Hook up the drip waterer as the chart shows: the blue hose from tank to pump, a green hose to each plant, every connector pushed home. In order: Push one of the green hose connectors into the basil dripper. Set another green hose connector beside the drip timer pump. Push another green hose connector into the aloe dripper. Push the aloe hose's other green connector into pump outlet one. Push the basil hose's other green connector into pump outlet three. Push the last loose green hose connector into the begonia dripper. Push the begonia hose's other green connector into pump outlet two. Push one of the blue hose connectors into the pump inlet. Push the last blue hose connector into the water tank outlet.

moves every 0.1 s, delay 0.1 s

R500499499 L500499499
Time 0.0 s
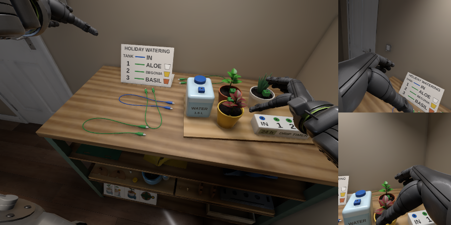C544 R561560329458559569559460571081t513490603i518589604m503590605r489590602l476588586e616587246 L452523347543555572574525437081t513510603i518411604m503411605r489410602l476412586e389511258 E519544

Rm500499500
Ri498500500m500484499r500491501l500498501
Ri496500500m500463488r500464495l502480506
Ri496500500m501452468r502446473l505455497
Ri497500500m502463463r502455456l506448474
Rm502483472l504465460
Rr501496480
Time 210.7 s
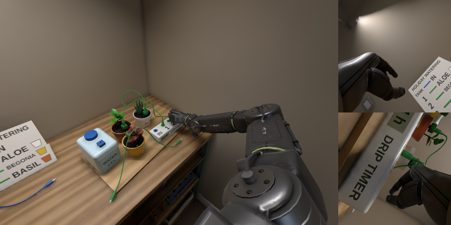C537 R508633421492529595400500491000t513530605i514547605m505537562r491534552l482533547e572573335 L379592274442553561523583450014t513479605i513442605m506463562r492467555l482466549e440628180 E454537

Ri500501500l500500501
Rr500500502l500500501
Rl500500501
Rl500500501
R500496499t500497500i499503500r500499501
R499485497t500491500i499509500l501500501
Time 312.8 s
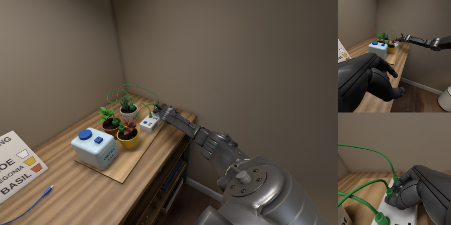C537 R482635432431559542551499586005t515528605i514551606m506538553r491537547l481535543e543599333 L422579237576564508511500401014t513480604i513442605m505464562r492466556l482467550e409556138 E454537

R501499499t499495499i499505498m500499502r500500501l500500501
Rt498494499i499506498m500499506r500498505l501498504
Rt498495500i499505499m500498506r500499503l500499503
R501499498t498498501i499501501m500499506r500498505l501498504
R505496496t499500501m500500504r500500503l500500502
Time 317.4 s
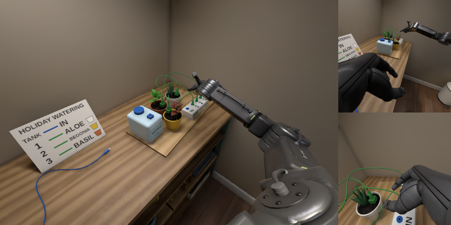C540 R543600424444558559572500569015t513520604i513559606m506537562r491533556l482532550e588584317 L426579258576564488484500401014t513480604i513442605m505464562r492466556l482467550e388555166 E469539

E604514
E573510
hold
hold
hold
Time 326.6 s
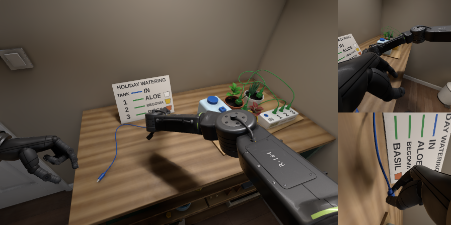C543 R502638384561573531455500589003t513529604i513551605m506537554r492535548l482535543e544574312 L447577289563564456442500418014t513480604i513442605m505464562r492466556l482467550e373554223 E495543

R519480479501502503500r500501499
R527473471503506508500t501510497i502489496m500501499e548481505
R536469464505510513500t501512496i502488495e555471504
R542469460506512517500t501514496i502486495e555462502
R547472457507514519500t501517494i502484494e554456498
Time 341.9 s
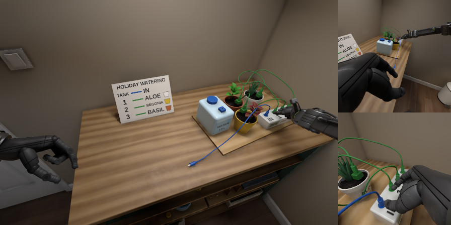C543 R630620384465568564587499549014t513521604i513558606m505537562r491534555l482532550e621562275 L447577289563564456442500418014t513480604i513442605m505464562r492466556l482467550e372553223 E495543

R500443498e508478487
R499453498e506482491
R499470499
R499485499
hold
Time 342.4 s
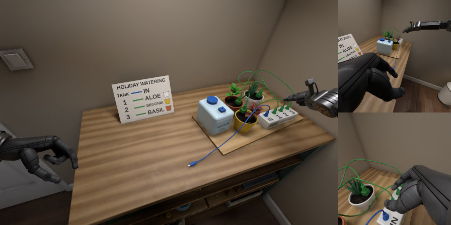C543 R630600383464568564587500549014t513521604i513558606m505537562r492534555l482533550e624554270 L447578289563564456442500418014t513480604i513442605m505464562r492466556l482467550e372554223 E495543

hold
hold
R493488496501499498500
R485478493502497496500
R473474490504494491500
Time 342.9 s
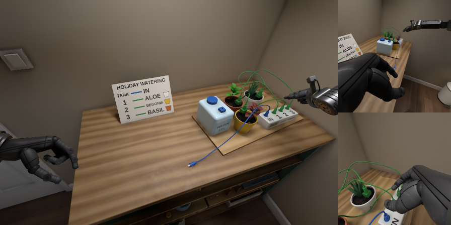C543 R629598383464568564587499549014t513521604i513558606m505537562r491534555l482533550e624553269 L447578289563564456442500418014t513480604i513442605m505464562r492466556l482467550e372553223 E495543

R463477487506491486500
R456484484508489482500
R452489483509488481500
R451493483510487480500
R450496482510487480500
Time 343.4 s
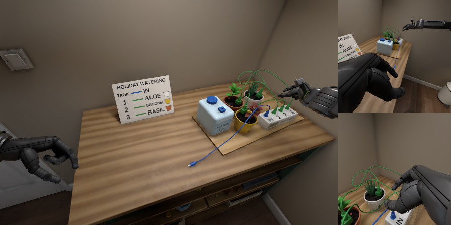C543 R615591377471569566577477559014t513521604i513558606m505537562r492534555l482533550e627554263 L447578289563564456442500418014t513480604i513442605m505464562r492466556l482467550e372554223 E495543

R450498482510487480500
R450499482509487481500
R450500482509488481500
R450500482509488481500
R450500482509487480500
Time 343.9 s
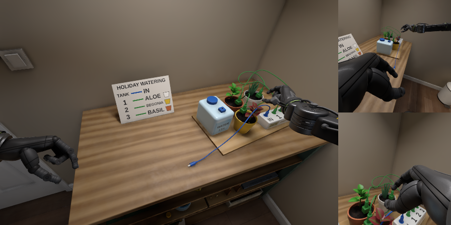C543 R595590371479568570556450565014t513521604i513558606m505537562r492534555l482533550e628555261 L447578289563564456442500418014t513480604i513442605m505464562r492466556l482467550e372554223 E495543

R450500482509487480500
R451500482509487480500e497501512
R451499482510488481500
R451499482510488481500
R451500482509487480500
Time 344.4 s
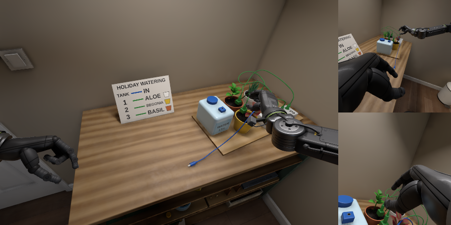C543 R575590364485563576528429565014t513521604i513558606m505537562r492534555l482533550e627556264 L447578289563564456442500418014t513480604i513442605m505464562r492466556l482467550e372553223 E495543

R452501482509487480500
R452500482509487480500
R452500482509488481500
R452500482509488481500e488502524
R457500484508489483500
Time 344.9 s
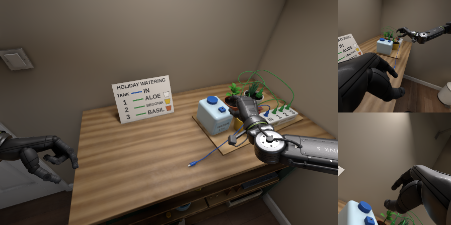C543 R556590357489557581496418557014t513521604i513558606m505537562r492534555l482533550e624558271 L447578289563564456442500418014t513480604i513442605m505464562r492466556l482467550e372553223 E495543

R464500486507491485500
R476500491505494490500
hold
R496500497501498498500
hold
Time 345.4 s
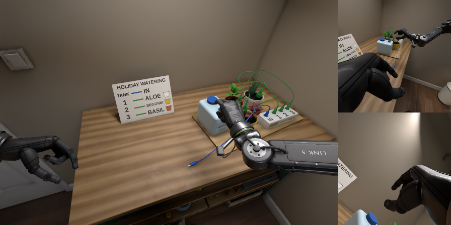C543 R545590353490553584477416549014t513521604i513558606m505537562r492534555l482533550e620559278 L447578289563564456442500418014t513480604i513442605m505464562r492466556l482467550e373553223 E495543

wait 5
R501499499
hold
hold
R501500499 B499498501
B497492504
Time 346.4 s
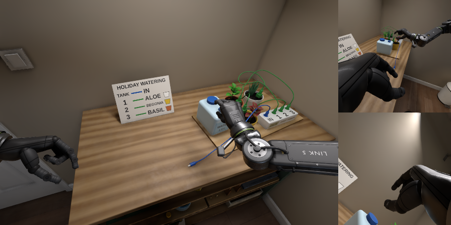C543 R545590353489553584476416549014t513521604i513558606m505537562r492534555l482533550e620559278 L447578289563564456442500418014t513480604i513442605m505464562r492466556l482467550e372553223 E495543

B493483509
B489473514
B486465518
B483457521
B480450525
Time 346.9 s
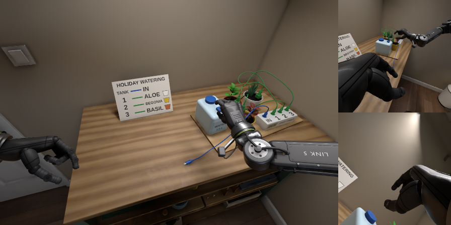C543 R545590353489553584476416549014t513521604i513558606m505537562r492534555l482533550e622559277 L447578289563564456442500418014t513480604i513442605m505464562r492466556l482467550e374553223 E495543

B478445528
B477441531
B476437532
B476435533
B475435533
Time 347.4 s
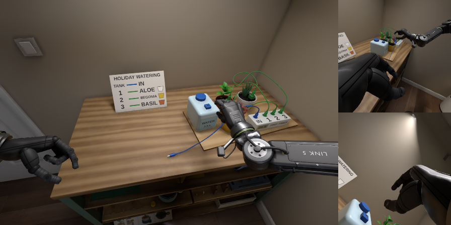C543 R545590353489553584476416549014t513521604i513558606m505537562r492534555l482533550e621559277 L447578289563564456442500418014t513480604i513442605m505464562r492466556l482467550e373553223 E495543

B476436532
B477439531
B478443530
B479448527
B482454523
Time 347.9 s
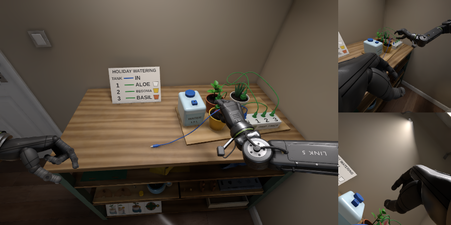C543 R544590354489553584476416549014t513521604i513558606m505537562r492534555l482533550e620559278 L447578289563565456442500418014t513480604i513442605m505464562r492466556l482467550e372554224 E495543

B485461519
R498499500 B488469516
B491478512
B495488507
hold
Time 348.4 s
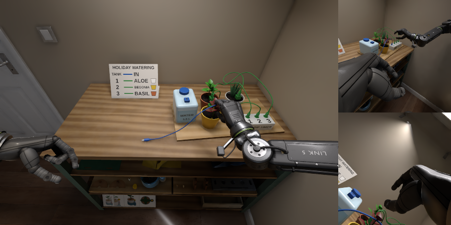C543 R544590354489553584477416549014t513521604i513558606m505537562r492534555l482533550e619559278 L446577289562565456442500418014t513480604i513442605m505464562r492466556l482467550e371554223 E495543

hold
hold
hold
hold
hold
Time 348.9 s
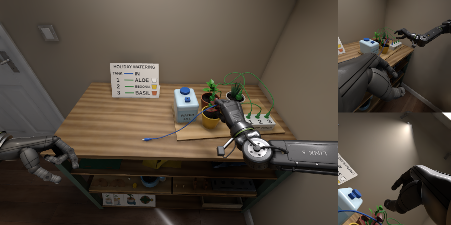C543 R545590353489553584476416549014t513521604i513558606m505537562r492534555l482533550e621559277 L447578289563564456442500418014t513480604i513442605m505464562r492466556l482467550e373553223 E495543

hold
hold
L505499512501498505500
L511499525503496510500
L518498539504494515500
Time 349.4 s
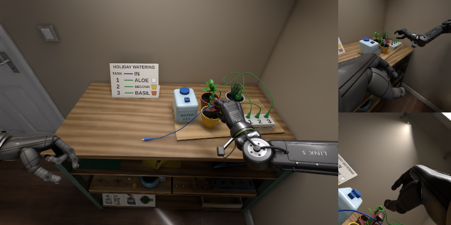C543 R545590354489553584476416549014t513521604i513558606m505537562r492534555l482533550e620559278 L447578290562565456443500418014t513480604i513442605m505464562r492466556l482467550e373553224 E495543

L522497548505492518500
L524497554506491520500
L525497557506490521500
L526497558507490522500e520480570
L526497558507490522500e526478569
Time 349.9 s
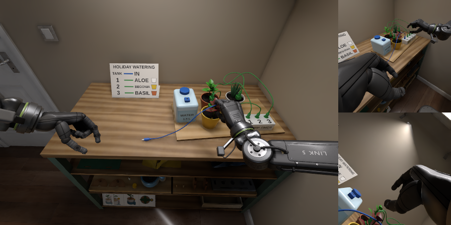C543 R545590353489553584476416549014t513521604i513558606m505537562r492534555l482533550e620559277 L454578309548581465451491413014t513480604i513442605m505464562r492466556l482467550e374551246 E495543

L527497558507490522500e533476568
L527498558507490523500e539474565
L527501558507490523500
L526506558508490523500
L525515555508490522500
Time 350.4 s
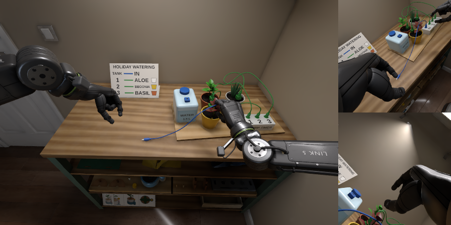C543 R545590353489553584476416549014t513521604i513558606m505537562r492534555l482533550e620559277 L464578333525594476466485407014t513480604i513442605m505464562r492466556l482467550e387541273 E495543

L523525551507490522500
L520536544507490522500
L517545536507490523500
L514554527507490523500e551505533
L511558520507491523500e553502529
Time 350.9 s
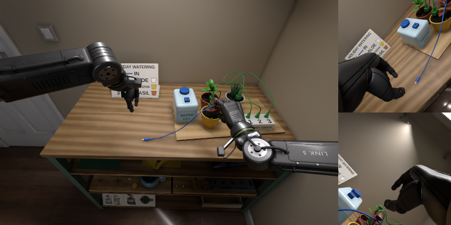C543 R545590353489553584476416549014t513521604i513558606m505537562r492534555l482533550e620559277 L472588353498599485484485403014t513480604i513442605m505464562r492466556l482467550e407538292 E495543

L508561516508491523500e553508526
L507562513508491523500e553520524
L506564512507491523500
L506564511507491522500
L506562510506491521500
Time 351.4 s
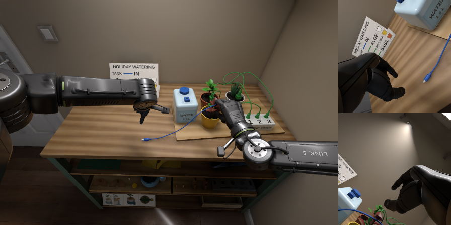C543 R545590353489553584476416549014t513521604i513558606m505537562r492534555l482533550e620559277 L475613361468594491500491400014t513480604i513442605m505464562r492466556l482467550e427543303 E495543

L505557508506492520500
L504549505505494516500
L503539503504496511500
L501525501503498506500e523521499
Le513509499
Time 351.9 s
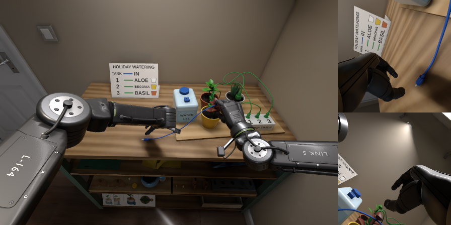C543 R544590353489553584476416549014t513521604i513558606m505537562r492534555l482533550e620559277 L476634364447584492512498401014t513480604i513442605m505464562r492466556l482467550e447559306 E495543

hold
hold
hold
L499500498
L498506498
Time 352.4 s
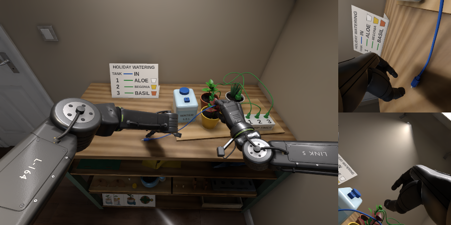C543 R544590353489553584476416549014t513521604i513558606m505537562r492534555l482533550e620559277 L476638365445583493513500401014t513480604i513442605m505464562r492466556l482467550e450562306 E495543

L498517497
L497523498e503524497
L498523498e505525497
L499520498e503523496
L499517498e503520496
